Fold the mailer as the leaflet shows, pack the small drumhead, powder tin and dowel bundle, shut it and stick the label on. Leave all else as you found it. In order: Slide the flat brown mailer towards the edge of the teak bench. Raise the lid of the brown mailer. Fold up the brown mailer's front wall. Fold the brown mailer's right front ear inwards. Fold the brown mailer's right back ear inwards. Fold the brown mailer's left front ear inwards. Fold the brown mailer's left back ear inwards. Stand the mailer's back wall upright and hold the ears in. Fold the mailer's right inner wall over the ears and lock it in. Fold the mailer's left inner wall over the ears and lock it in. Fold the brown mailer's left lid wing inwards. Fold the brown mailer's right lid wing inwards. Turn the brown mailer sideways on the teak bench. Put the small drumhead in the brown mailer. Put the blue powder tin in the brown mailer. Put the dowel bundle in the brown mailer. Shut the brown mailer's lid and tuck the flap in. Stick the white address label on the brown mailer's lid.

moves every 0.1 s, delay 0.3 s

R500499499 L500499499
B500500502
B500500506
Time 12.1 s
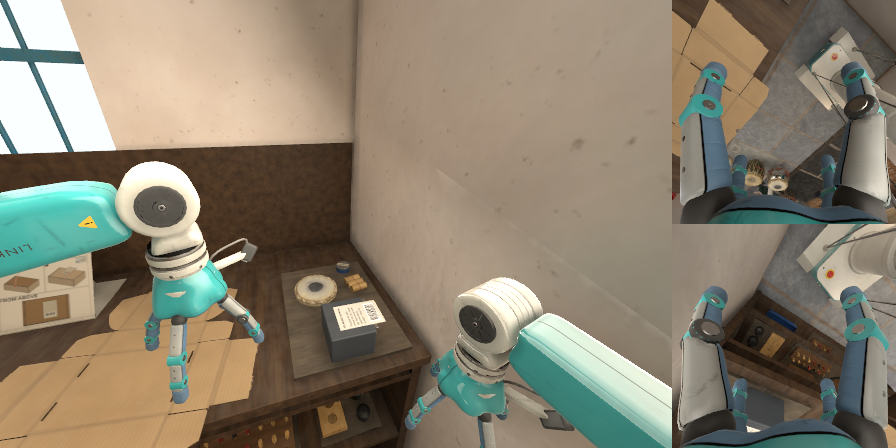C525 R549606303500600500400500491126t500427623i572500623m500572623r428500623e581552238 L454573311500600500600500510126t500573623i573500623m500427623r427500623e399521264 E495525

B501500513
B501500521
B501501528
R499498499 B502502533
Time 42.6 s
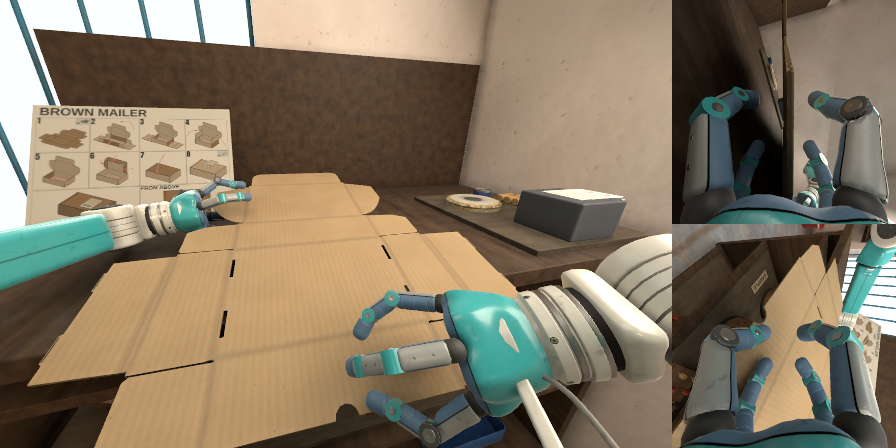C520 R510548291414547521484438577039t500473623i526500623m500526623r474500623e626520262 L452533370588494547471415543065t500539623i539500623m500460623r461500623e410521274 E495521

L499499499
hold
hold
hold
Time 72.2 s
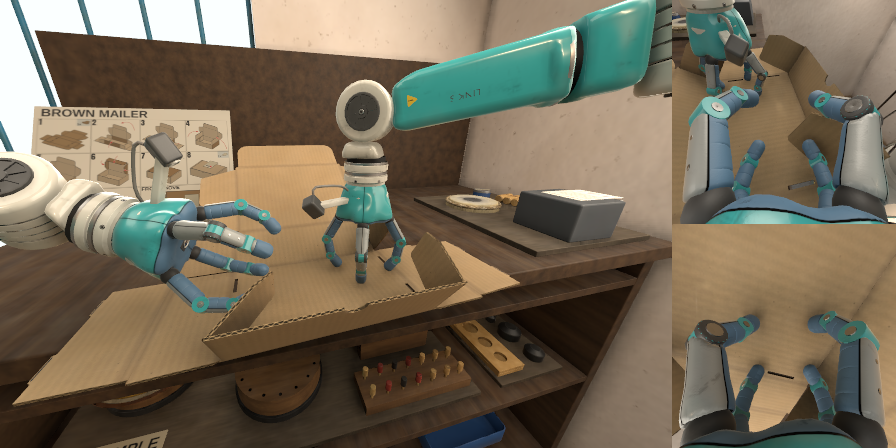C520 R512546335500600500515500599066t500460623i539500623m500540623r460500623e576478306 L477531309594533511532433432066t500540623i540500624m500461623r462500623e379520250 E495521

L452506527500479499500
L458507536500476499500
Rr506500501 L464508537500479499500
Ri509500502 L477510535500487499500
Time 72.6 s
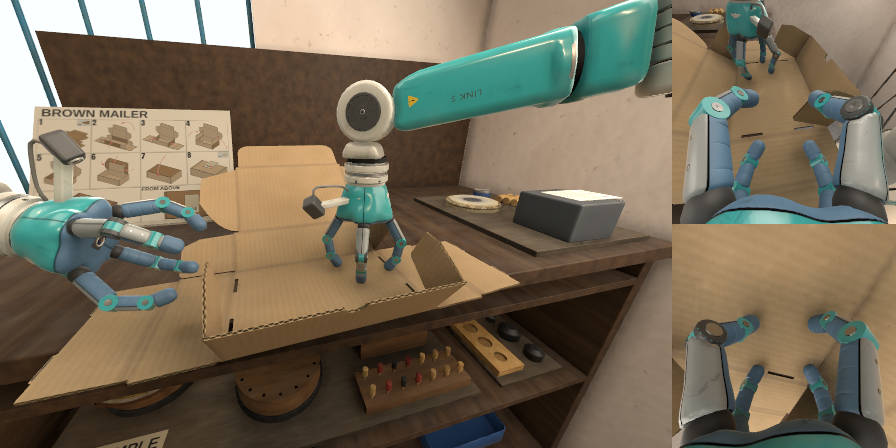C520 R512546335500600500515500599066t500460623i539500623m500540623r460500623e577478306 L452531312592532523539433437066t500540623i540500624m500461623r461500623e369517235 E495521

L493512532
L513510523
L526506510
L525496494
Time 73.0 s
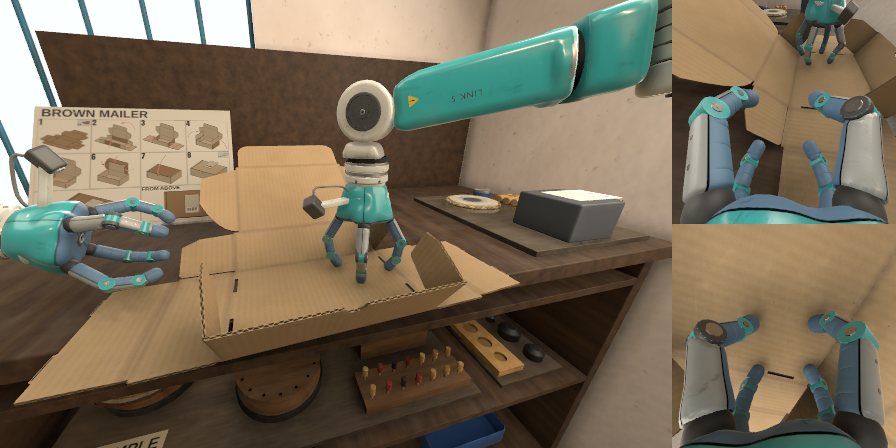C520 R512546335500600501515499599066t500460623i539500623m500540623r460500623e577478306 L439534326584531544552433448066t500540623i540500624m500461623r461500623e370518234 E495521

Ri510500502 L520485482
L519482477
L522483477500501500500
L527486483500502500500
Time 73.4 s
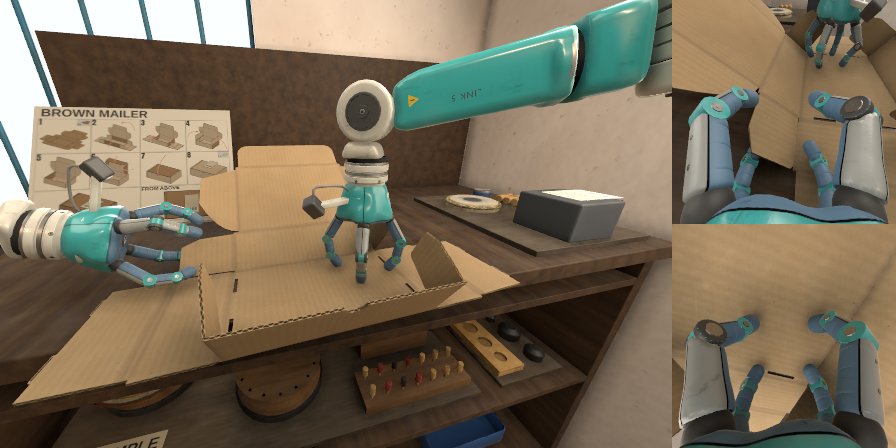C520 R512546335500600501515499599066t500460623i539500623m500540623r460500623e576478306 L447536330584530545552433448066t500540623i540500624m500460623r461500623e373520240 E495521

L531489491499502500500m500502500
Rr507500501 L533493501499502500500
Ri511500502m500501500 L534497509m500503500e513499528
L531503516500501500500
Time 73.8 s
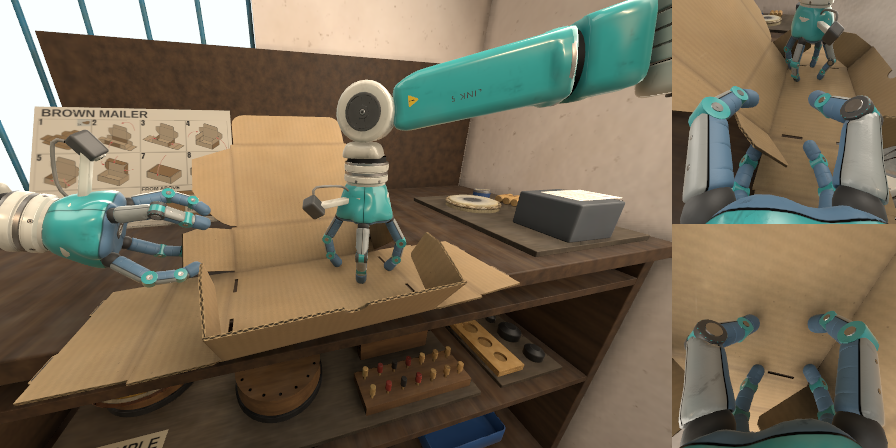C520 R512546335500600501515499599066t500460623i539500623m500540623r460500623e576478306 L456529321584530544552433447068t500540623i540500624m500459623r461500623e369515239 E495521

L526509522500501500500
Rm500500499 L519515525500502500500
Rm500499500 L513518525
Rr506500500 L506513517500501500500
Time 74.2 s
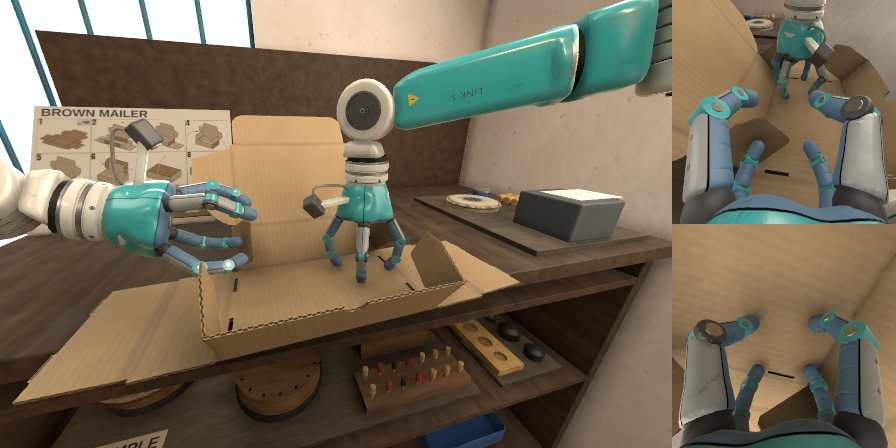C520 R512546335500600501515499599067t500460623i539500623m500540623r460500623e576478306 L472528325585531542551433446066t500540623i540500624m500461623r461500623e377516253 E495521

Lm500499500
hold
Lm500498500
hold
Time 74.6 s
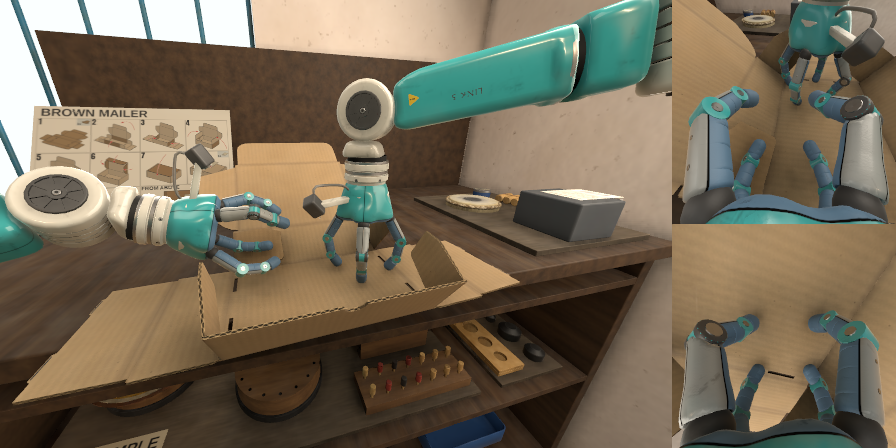C520 R512546335500600501515499599066t500460623i540500623m500539623r460500623e577478306 L476534333586531540550433445064t500540623i540500624m500462623r461500623e383520257 E495521

Rt500500501 Lm500497500
hold
Ri511500501 L498501502m500497500
Lm500497500
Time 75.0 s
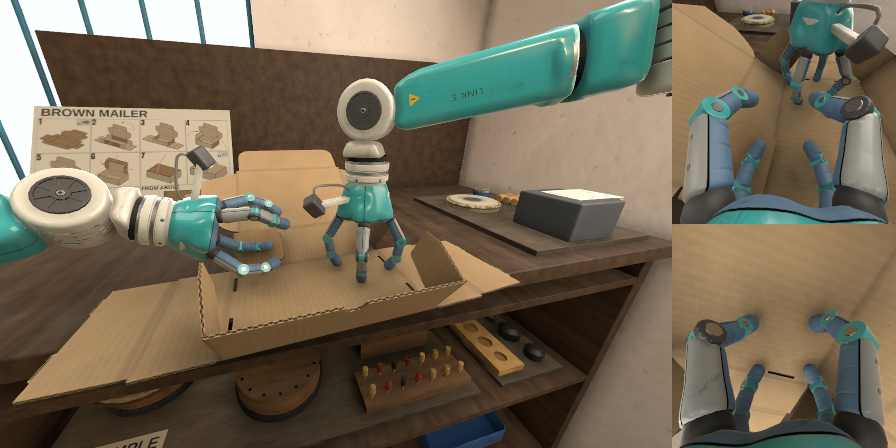C520 R512546335500600501515500599066t500460623i540500623m500539623r460500623e577478306 L476534333586531540550433445064t500540623i540500624m500462623r461500623e383519257 E495521

Rm500501500
Rt500501500
hold
L493497496
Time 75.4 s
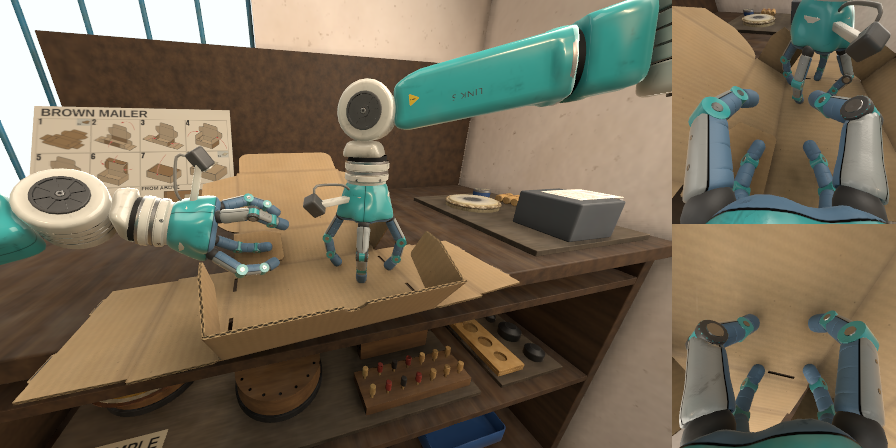C520 R512546335500600500515500599066t500460624i540500623m500539623r460500623e577478306 L476534333586531541550433445066t500540623i540500624m500461623r461500623e383520257 E495521

L480493489
L470492485
L466492487
Rr505500500 L464491490
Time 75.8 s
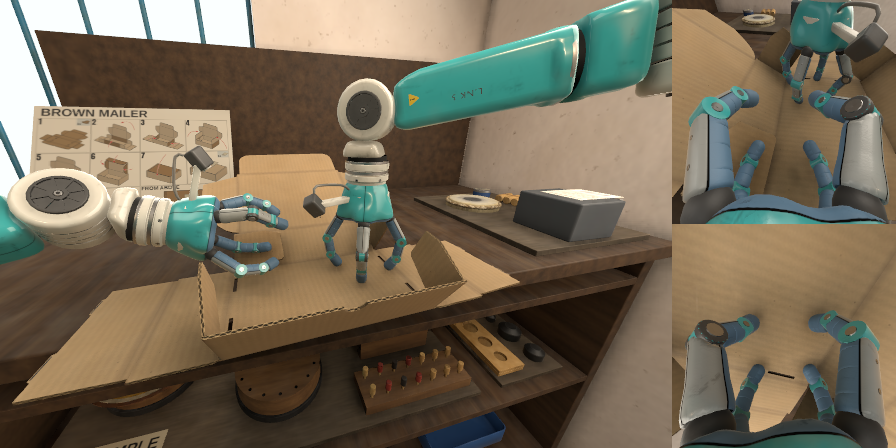C520 R512546335500600500515500599066t500460623i540500623m500539623r460500623e576478306 L475534332586531541550433445066t500540623i540500624m500460623r461500623e382519256 E495521

Rt500501499 L464490492m500501500
L470486490503499494500
L479479485508496484500
Ri511500502 L487475484511495478500
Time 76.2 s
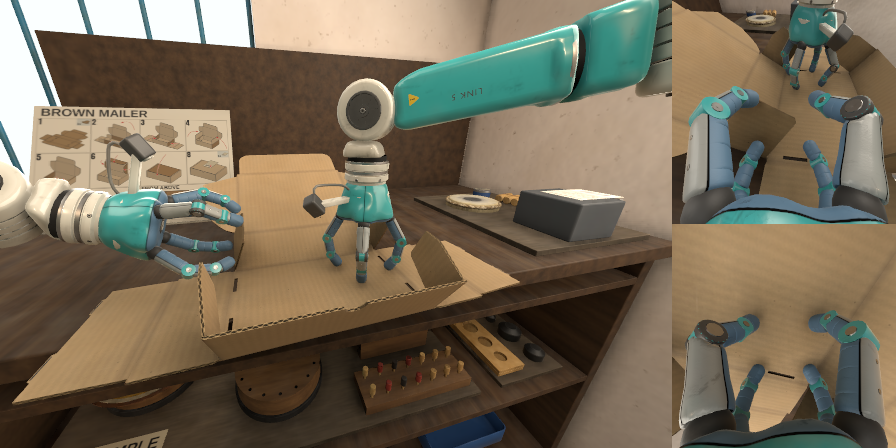C520 R512546335500600500515500599066t500460623i540500623m500539623r460500623e577478306 L459530326586531541550433445067t500540623i540500624m500459623r461500623e372516243 E495521

L492473487511496476500
Rt500500501r505500501 L498474493509503478500
L505475500507514481500
Rm500501500 L511475506506522484500
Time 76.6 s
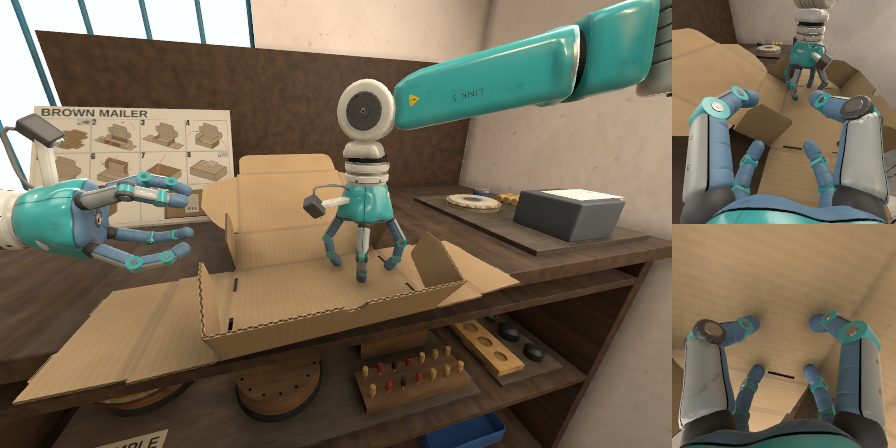C520 R512546335500600501515499599065t500461622i540500623m500539623r460500623e577478306 L451522320588510546539430440067t500540623i540500624m500460623r461500623e373524231 E495521

L516475508505524485500
L514480507504519489500
Rr505500501 L507490504502509495500
Ri511500502 L501498502500502499500
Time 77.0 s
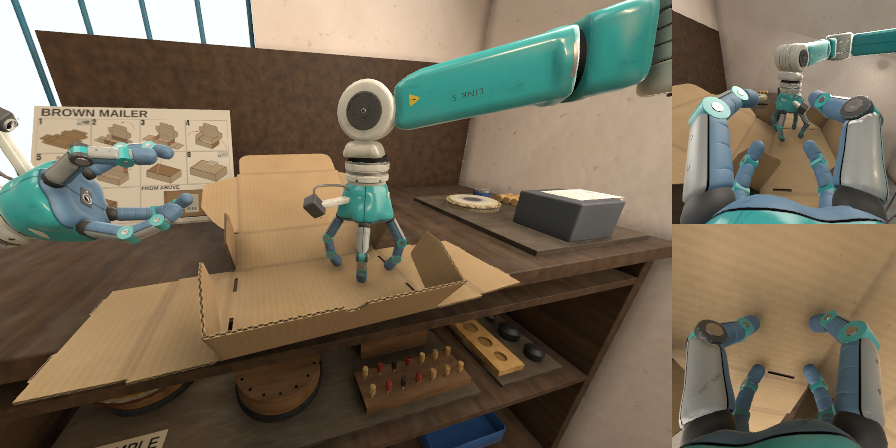C520 R512546335500600500515500599065t500461623i540500623m500540623r460500623e577478306 L453510318593479530508430429067t500540623i540500624m500460623r461500623e385535234 E495521

Rt500499500
hold
hold
Rm500499500 L500500501r499500500
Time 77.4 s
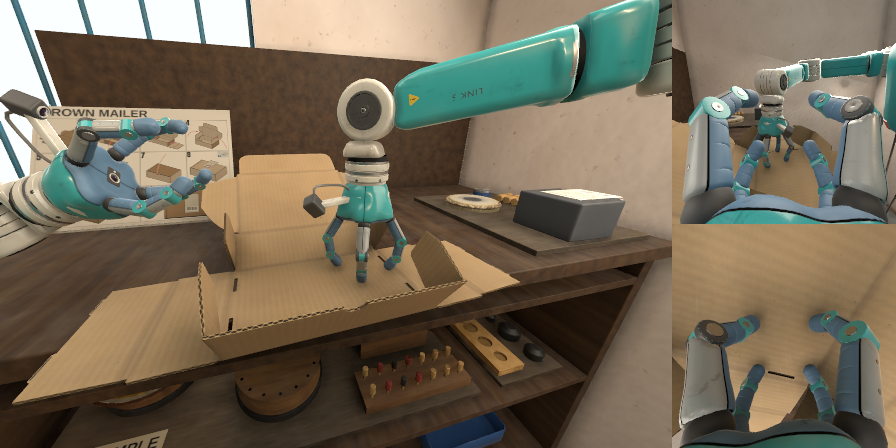C520 R512546335500600500515500599066t500461623i540500623m500540623r460500623e577478306 L456504319594469513488433427067t500540623i540500624m500460623r461500623e391536243 E495521

Lt500511501i510500501m500490501r489500501
Lt500534498i533500498m500467498r466500498
Lt500550488i551500487m500449488r449500488
Lt500549478i552500476m500448476r448500476
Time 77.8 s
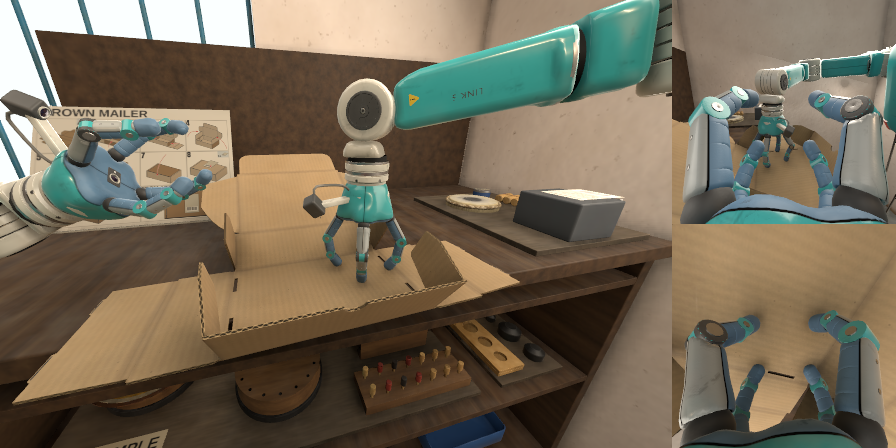C520 R512546335500600500515500599066t500461623i540500623m500540623r460500623e577478306 L457504319594469513489433427067t500540623i540500624m500460623r460500623e391536243 E495521

Lt500532477i535500476m500465476r466500476
Rt500498501r504500501
Lr494500493
hold
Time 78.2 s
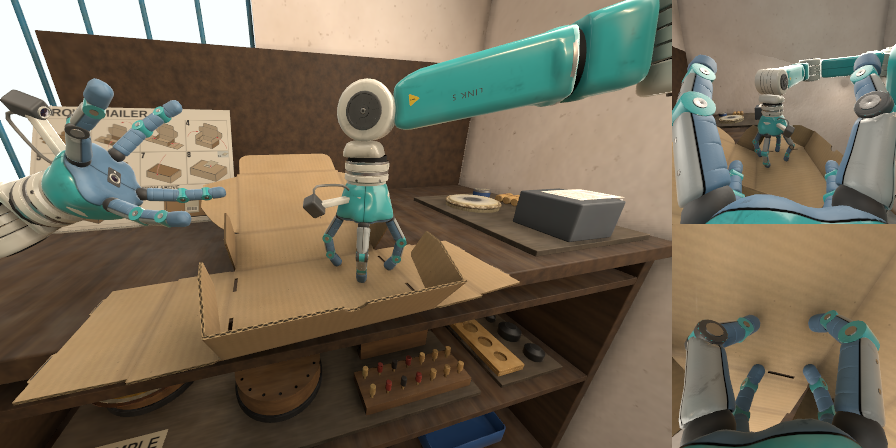C520 R512546335500600501515499599065t500461623i540500623m500539623r460500623e577478306 L457504319594469514489433427126t500590614i588500615m500411615r411500615e391536243 E495521

L501500499t500498502i496500504m500504504r500500501
L507500489500497499500t500490509i489500510m500511510r510500508
L513501479500494498500i490500509m500510509
Rt500498500 L515501473500493498500i495500503m500505503r506500504
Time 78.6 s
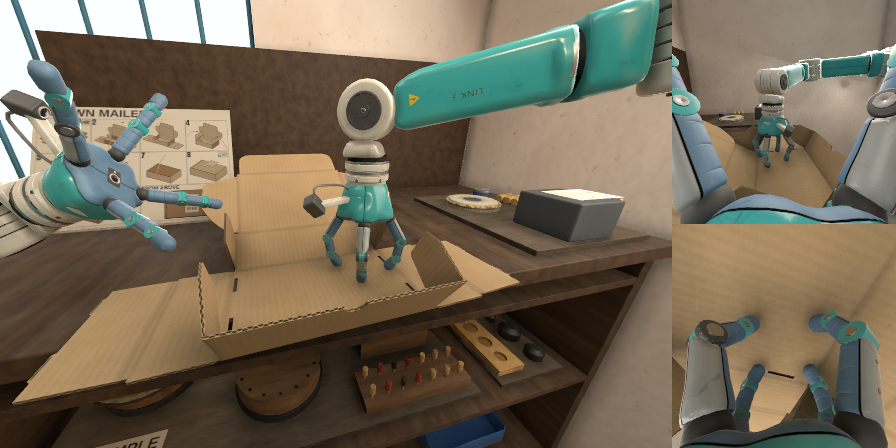C520 R512546335500600500515500599065t500461623i540500623m500539623r460500623e577478306 L457504319594469514489433427126t500604600i604500601m500396600r397500602e391536243 E495521

L516501473500493499500i500500499m500500499r501500501
L516501473500492499500t500502496i502500497m500498497
Rt500498500 L515502474502493499500t500502497i514500486m500486486
L512507479510495501500t500499500
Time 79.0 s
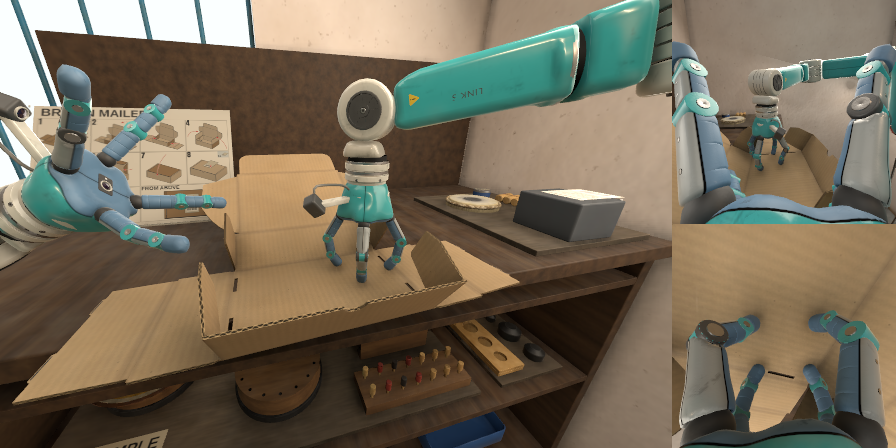C520 R512546335500600500515500599065t500461623i540500623m500539623r460500623e577478306 L462505310592467521493433426126t500592612i591500613m500409613r408500611e391541231 E495521

L507512488517497504500t500495503i502500498m500498498r511500506
L500511505514499504500t500499501i504500495m500496495r501500500
L494506520507500502500i495500503m500505503r498500498
L492501527501501501500i497500501m500503501
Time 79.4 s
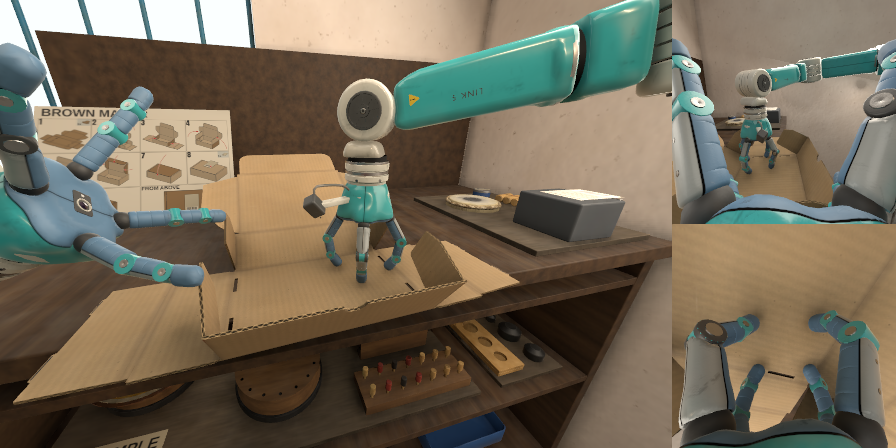C520 R512546335500600501515499599066t500460623i540500623m500539623r460500623e577478306 L468507301590466527500438421126t500594609i598500607m500402607r407500610e394544222 E495521

L492498525497501500500i498500501m500502501
L495495516492500498500i501500498m500499498r498500499e494494511
Rr503500501 L498493508490500497500i502500497m500498497e492495502
L499494502493500498500t500495503i508500493m500492493r507500505
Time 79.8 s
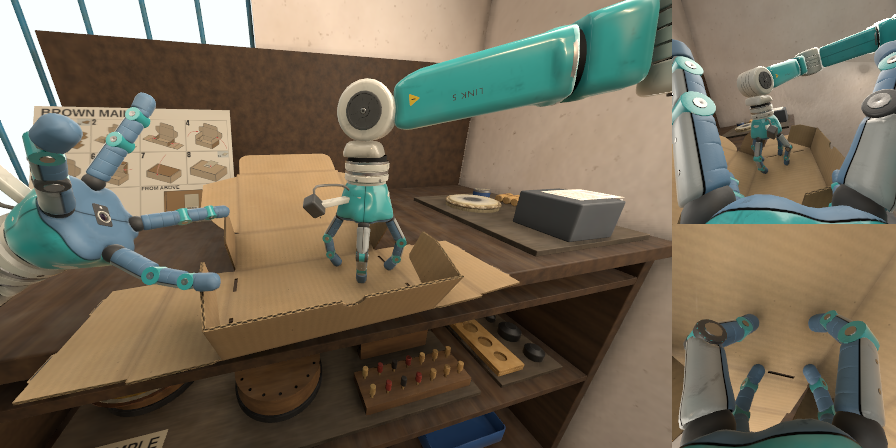C520 R512546335500600501515499599066t500460623i540500623m500539623r460500623e577478306 L466510306591466523503449414126t500592610i593500612m500407611r409500611e397545227 E495521

Lt500483509i492500505m500508505r526500513
Rt500500501 Lt500501499i507500494m500493494r498500499
Lt500503498i505500495m500495495r497500498
Lt500509494i503500496m500497496r487500491
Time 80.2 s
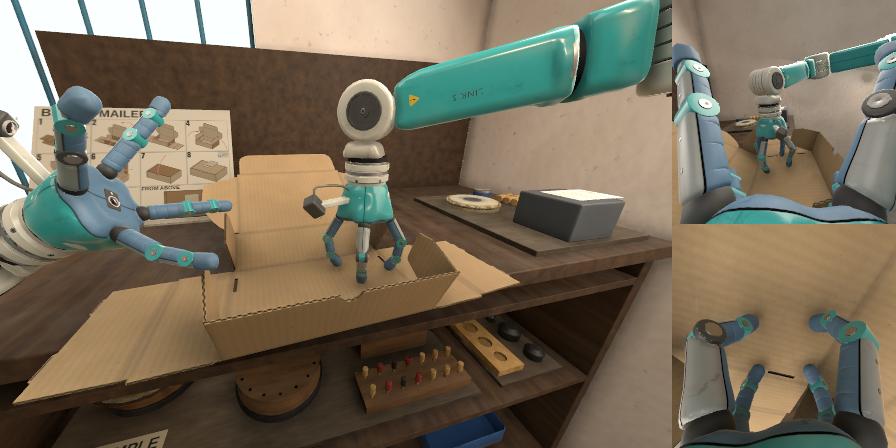C520 R512546335500600501515499599066t500459623i540500623m500539623r460500623e577478306 L465507310590466526501440420126t500591611i592500613m500408613r409500611e395543230 E495521

Lr493500495
hold
Rt500501500 L501500501
hold
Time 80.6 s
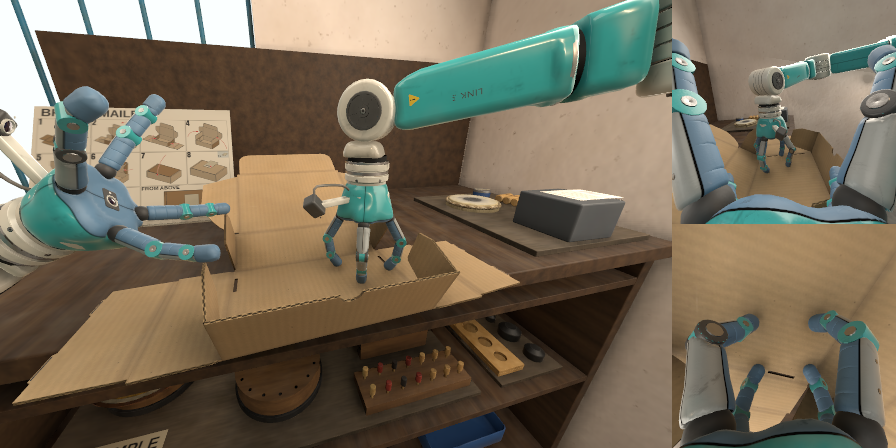C520 R512546335500600500515500599066t500460624i540500623m500539623r460500623e577478306 L465507310590466527501440420126t500591611i594500610m500406610r411500612e395543229 E495521

hold
Rt500501499
hold
L498498509498501499500
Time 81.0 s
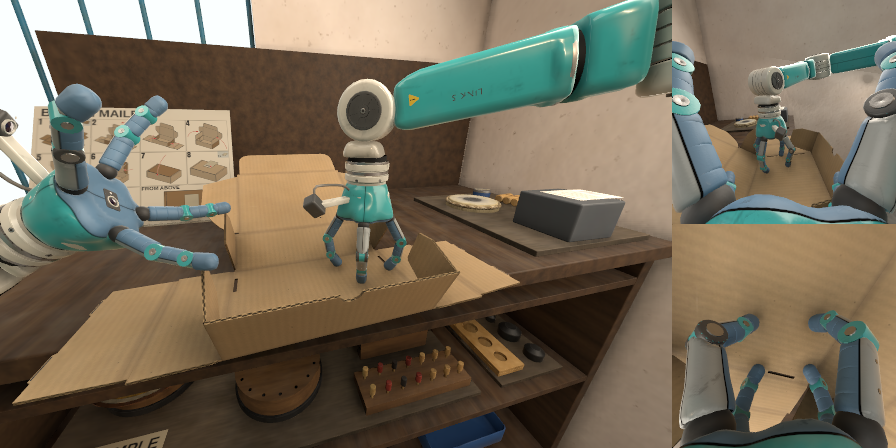C520 R512546335500600500515500599066t500460624i540500623m500539623r460500623e577478306 L465507310590466527501440420126t500592610i592500611m500408611r407500610e395543229 E495521

L495497521495504499500
L492496531493506499500
L492496533493507499500
L492496533493507498500
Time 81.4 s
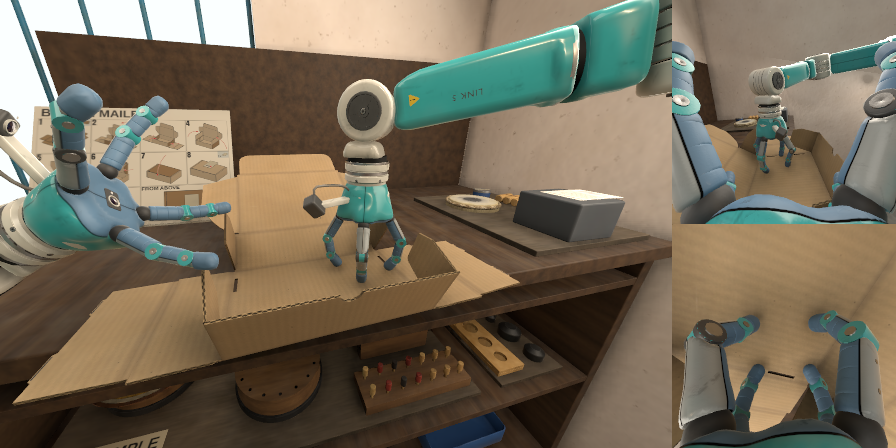C520 R512546335500600501515499599065t500461623i540500623m500539623r460500623e577478306 L465507312590466526499438421126t500592610i592500611m500408611r407500610e395542233 E495521

L492496533493507498500
L493499532491506498500
L494506530488504498500
Rr502500500 L494514526484502498500
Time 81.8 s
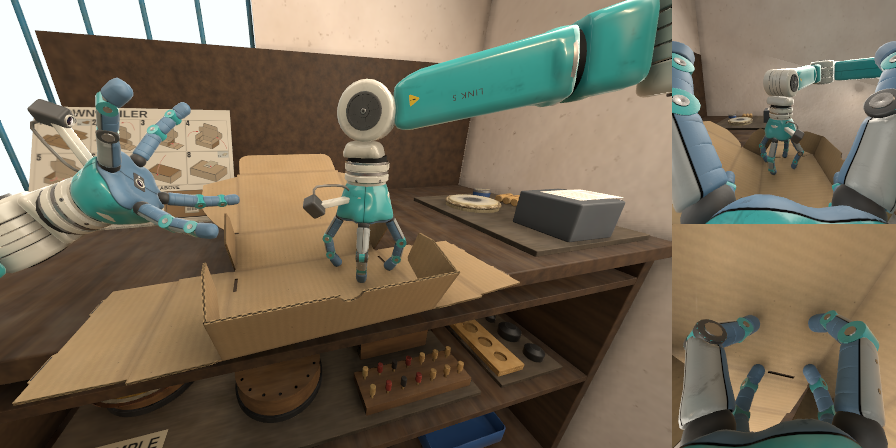C520 R512546335500600501515499599065t500461623i540500623m500539623r460500623e577478306 L461505325592466520490431429126t500592610i592500611m500408611r407500610e396536248 E495521

L495521523481501498500
L499519510484500498500
Rr503500501 L504509492492500499500
L506500479500500500500
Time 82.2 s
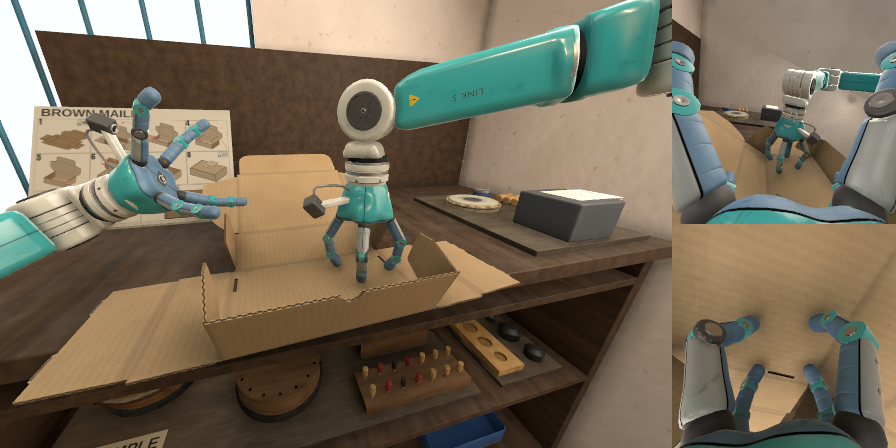C520 R512546335500600501515499599065t500461623i540500623m500539623r460500623e577478306 L458509337592467522484419444126t500592610i592500611m500408611r407500610e398533255 E495521

Rt500499500 L507496476505499501500
Rt500499501 L507495475507499501500
Ri512500502r503500502 L508497475506498501500
L510499475504494501500
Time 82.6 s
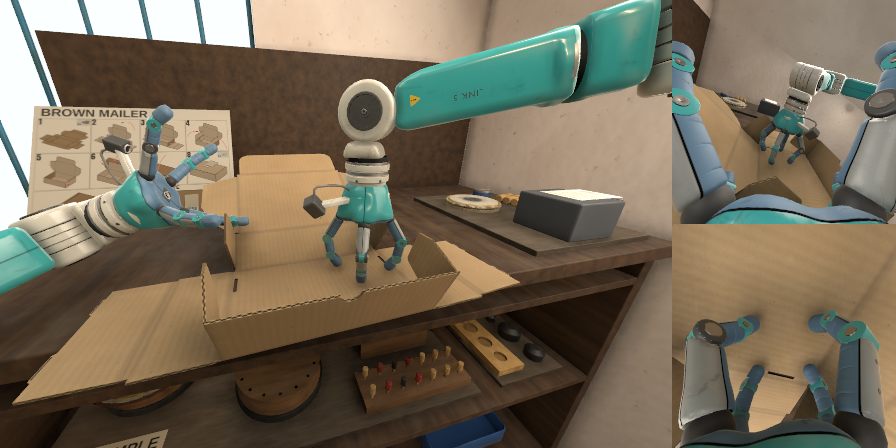C520 R512546335499600501515499599065t500461623i539500623m500539623r460500623e577478306 L459512334591467525482414452126t500592610i592500611m500408611r407500610e396535251 E495521

L512501476502490500500m500497498
L511504478502489500500
L509507482505491501500e502510474
L506509487507495502500m500497498e504508482
